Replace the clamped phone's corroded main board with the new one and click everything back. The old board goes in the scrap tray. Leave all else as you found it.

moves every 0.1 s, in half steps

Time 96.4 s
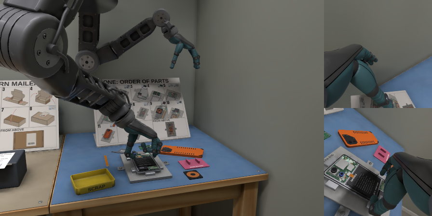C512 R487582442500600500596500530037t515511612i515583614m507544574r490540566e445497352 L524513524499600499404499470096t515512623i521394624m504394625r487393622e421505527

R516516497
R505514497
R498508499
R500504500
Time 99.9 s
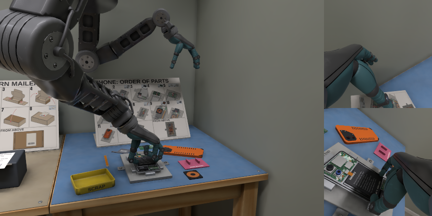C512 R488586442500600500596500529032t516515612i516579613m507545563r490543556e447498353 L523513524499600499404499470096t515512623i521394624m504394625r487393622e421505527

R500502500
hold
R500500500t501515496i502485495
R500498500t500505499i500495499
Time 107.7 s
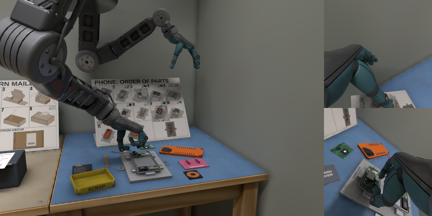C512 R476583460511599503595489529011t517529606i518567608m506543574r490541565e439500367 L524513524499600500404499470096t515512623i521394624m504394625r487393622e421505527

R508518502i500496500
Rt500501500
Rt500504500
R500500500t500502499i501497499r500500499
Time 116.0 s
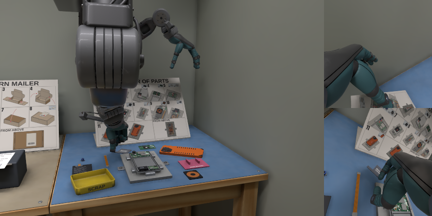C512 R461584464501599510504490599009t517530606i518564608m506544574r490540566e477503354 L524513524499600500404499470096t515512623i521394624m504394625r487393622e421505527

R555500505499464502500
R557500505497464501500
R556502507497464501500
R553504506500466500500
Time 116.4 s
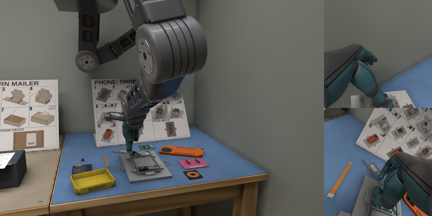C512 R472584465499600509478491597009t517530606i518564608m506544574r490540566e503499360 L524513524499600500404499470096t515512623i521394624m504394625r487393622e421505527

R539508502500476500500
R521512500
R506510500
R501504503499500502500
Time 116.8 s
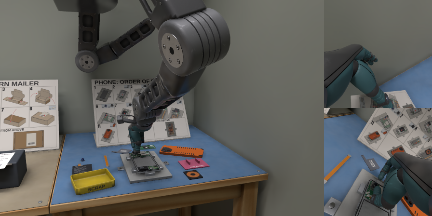C512 R476586465498600509471491595009t517530606i518564608m506544574r490540566e513496365 L523513524499600500404499471096t515512623i521394624m504394625r487393622e421505527

hold
R500500500
hold
hold
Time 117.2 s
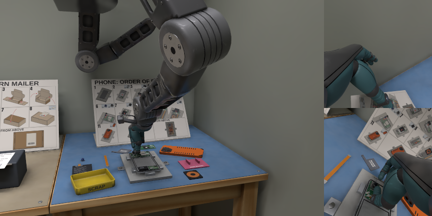C512 R476586465497600508471491595009t517530606i518564608m506544574r490540566e513496365 L523513524499600499404499471096t515512623i521394624m504394625r487393622e421505527

R498500499
hold
hold
hold
R500506500500498500500
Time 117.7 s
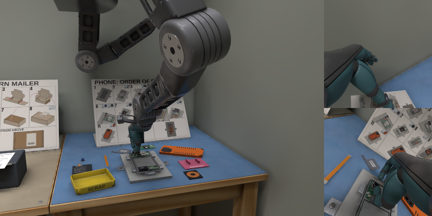C512 R476586465497600508471491595009t517530606i518564608m506544574r490540566e513496365 L524513524499600499404499470096t515512623i521394624m504394625r487393622e421505527

R500512500
R500514500500498500500
R501514498500498500500
R501510498
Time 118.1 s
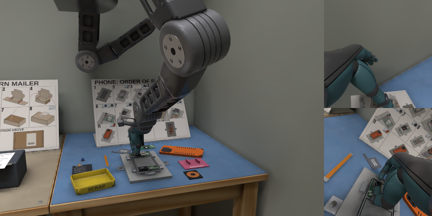C512 R476588465497600508470491595009t517530606i518564608m506544574r490540566e513496366 L523513524499600499404499470096t515512623i521394624m504394625r487393622e421505527

R500506500
hold
R500502500
Rt500504500i500495500
hold
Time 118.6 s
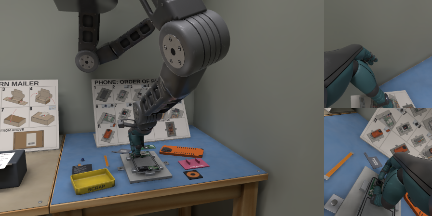C512 R476589465497600508469491595008t517530606i518564608m506544574r490540566e513496367 L524513524499600499404499470096t515512623i521394624m504394625r487393622e421505527

Rt500504501i500495500
Ri500496500
Ri500500499
Rt500502500i500500499
Rt501502498i501494497
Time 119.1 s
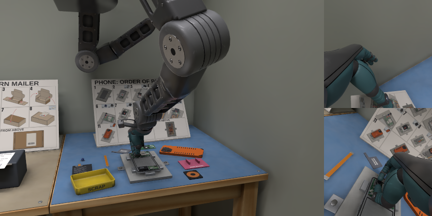C512 R476589465497600508469491595003t517534606i518561608m506544574r490540566e513496367 L524513524499600499404499470096t515512623i521394624m504394625r487393622e421505527

Rt502512493i503485492m500500497r500500498
Rt503521487i505477485r500500497
Rt503524485i505476484m500500497
Rt503523485i505477484m500500497r500500497
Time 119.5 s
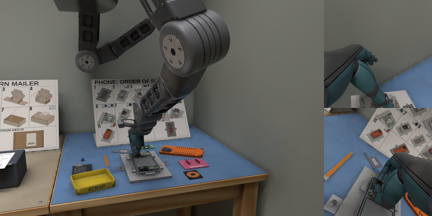C512 R476589465497600508469491595002t518534606i518559608m506544571r490540564e513496367 L524513524499600499404499470096t515512623i521394624m504394625r487393622e421505527

R500502500t503522486i505478485m500500497r500500497
Rt502520488i504480487m500500497
R499500502t502518489i504482488m500500497r500500497
R499498502t502517490i504483489m500500497
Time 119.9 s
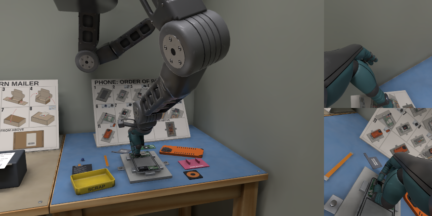C512 R476589465497600508469491595002t517534607i518559609m506544568r490540560e513496367 L524513524499600499404499470096t515512623i521394624m504394625r487393622e421505527

R500496500t502515491i504484490m500500497r500501497
R500492500i503485490m500500497
R500490500t501514492i503485491r500501498
R500494500t501513492i503486491m500501498r500501499
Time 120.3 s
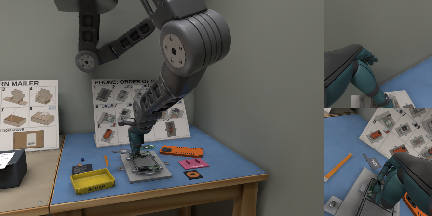C512 R476588465497600508469491595002t518534607i520559608m506544564r490541557e514496366 L524513524499600499404499471096t515512623i521394624m504394625r487393622e421505527

R499494502i501487492r500501499
R500494500t501512493r500501499
R500492500r500501499
R500492500
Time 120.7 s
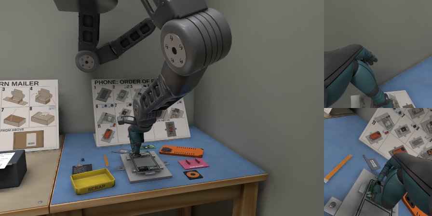C512 R476586466497600508469491595003t518533607i518559608m506545563r490542556e514496366 L524513524499600499404499470096t515512623i521394624m504394625r487393622e421505527

Ri502488493
hold
hold
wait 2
R502498501
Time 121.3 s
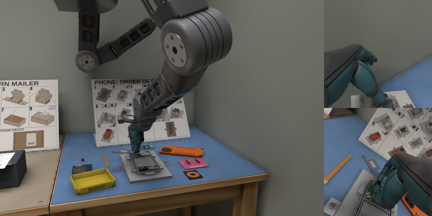C512 R476586466497600508469491595003t518533607i518559608m506545563r490543556e514495366 L523513524499600499404499470096t515512623i521394624m504394625r487393622e421505527

hold
R502500501
hold
hold
R489492503500508500500t501511494i502489494
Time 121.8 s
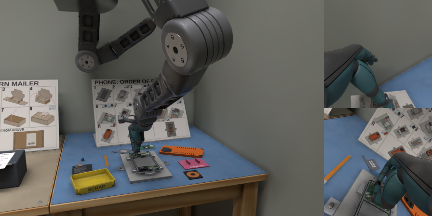C512 R476586466497600508469491595003t518533607i518559608m506545563r490543556e514495366 L523513524499600499404499470096t515512623i521394624m504394625r487393622e421505527

R473484506500516500500t501510494i502490494e453520477
R443486507500526500500t501509495i502491495e411534470
R425494512500534500500e373542471
R410498514500540500500t500508496e348540478
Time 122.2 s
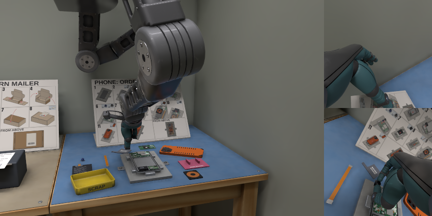C512 R467583468498600509486491599003t518533607i518559608m506545563r490543556e498501361 L524512524499600499404499471096t515512623i521394624m504394625r487393622e421505527

R409502516501540498500i501492496
R414506515501540498500t500507496
R418514514501536498500
R430528510500526500500
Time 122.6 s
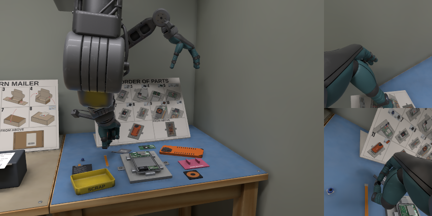C512 R449585471501600509513491599003t518533607i518559608m506545563r490543556e467505360 L523513524499600499404499471096t515512623i521394624m504394625r487393622e421505527

R450542507500514500500
R475546505e466502527
R489540503e489504522
R498526499i501493496
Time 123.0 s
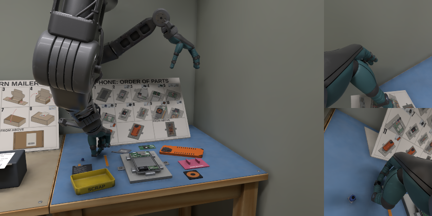C512 R442593472501600509519491598003t518533607i518559608m506545563r490543556e457505365 L523513524499600500404499470096t515512623i521394624m504394625r487393622e421505527

R500512500
hold
hold
hold
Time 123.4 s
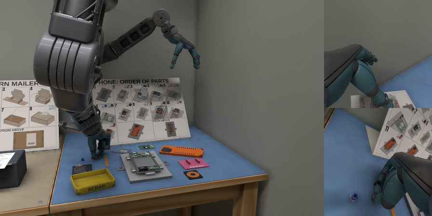C512 R442594472501600509519491598003t518533607i518559608m506545563r490543556e457506366 L523513524499600499404499470096t515512623i521394624m504394625r487393622e421505527

R500502500
Rt500505497i501494497
Rt500502499i500498499
Rt500499500i500501500
